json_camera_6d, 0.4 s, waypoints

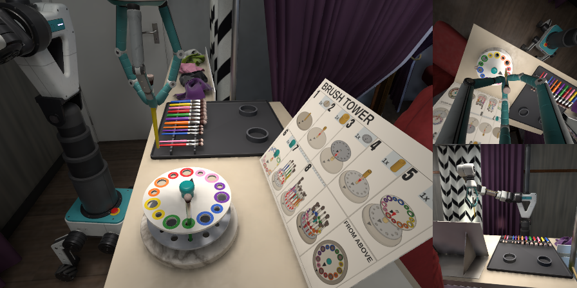R -109 -77 406, -3 80 59, -3 -60 80, 5, tips 0 -7 199, 11 6 199, -6 4 199. Base. Camera 466, 0 -83 -56
{"arm": {"position": [-0.109, -0.077, 0.406], "rotation": [-0.999, -0.005, -0.038, -0.028, -0.595, 0.803], "gripper": 0.005, "thumb": [0.000, -0.007, 0.199], "index": [0.011, 0.006, 0.199], "middle": [-0.006, 0.004, 0.199]}, "base": [0.000, 0.000, 0.000]}

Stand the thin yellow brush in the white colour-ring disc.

{"arm": {"position": [-0.110, -0.036, 0.344], "rotation": [-0.998, -0.030, 0.051, 0.059, -0.586, 0.808], "gripper": 0.000, "thumb": [0.000, -0.004, 0.198], "index": [0.004, 0.002, 0.197], "middle": [-0.003, 0.004, 0.198]}, "base": [0.000, -0.001, 0.000]}
